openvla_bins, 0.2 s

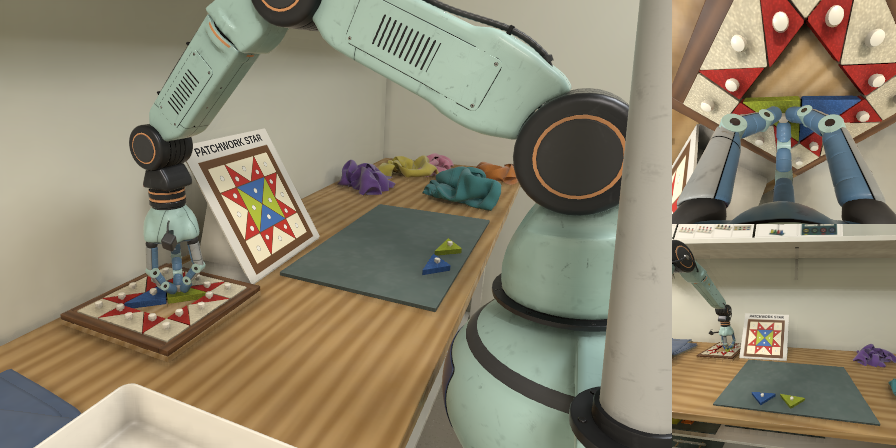R -286 109 844, -1 94 33, -97 -8 21, 8, tips 0 -12 147, 10 5 146, -11 6 147. Base. Camera 419, 1 -95 -33

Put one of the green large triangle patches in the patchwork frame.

128 128 128 128 128 128 24 128 121 130 135 132 131 120 133 131 128 128 128
